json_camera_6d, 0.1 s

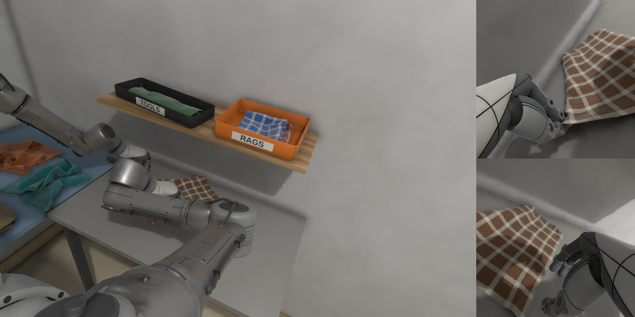R -246 173 915, -11 81 57, 82 -26 52, 44, tips 14 21 134, 25 81 135, 6 81 135, -11 81 131. L -387 65 1070, -10 79 61, -83 27 -49, 0, tips 17 -43 135, 27 -52 135, 7 -54 137, -12 -51 132. Base. Camera 752, 13 -81 -57
{"right": {"position": [-0.246, 0.173, 0.915], "rotation": [-0.567, -0.527, 0.633, 0.816, -0.255, 0.519], "gripper": 0.044, "thumb": [0.014, 0.021, 0.134], "index": [0.025, 0.081, 0.135], "middle": [0.006, 0.081, 0.135], "ring": [-0.011, 0.081, 0.131]}, "left": {"position": [-0.387, 0.065, 1.070], "rotation": [0.554, 0.554, -0.621, -0.826, 0.273, -0.493], "gripper": 0.000, "thumb": [0.017, -0.043, 0.135], "index": [0.027, -0.052, 0.135], "middle": [0.007, -0.054, 0.137], "ring": [-0.012, -0.051, 0.132]}, "base": [0.000, 0.000, 0.000]}

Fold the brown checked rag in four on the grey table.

{"right": {"position": [-0.259, 0.178, 0.926], "rotation": [-0.545, -0.535, 0.646, 0.832, -0.250, 0.495], "gripper": 0.044, "thumb": [0.013, 0.020, 0.134], "index": [0.025, 0.081, 0.135], "middle": [0.006, 0.081, 0.135], "ring": [-0.011, 0.081, 0.131]}, "left": {"position": [-0.387, 0.065, 1.070], "rotation": [0.509, 0.570, -0.644, -0.854, 0.243, -0.460], "gripper": 0.000, "thumb": [0.020, -0.068, 0.125], "index": [0.021, -0.040, 0.129], "middle": [0.006, -0.044, 0.132], "ring": [-0.012, -0.051, 0.132]}, "base": [0.000, 0.000, 0.000]}
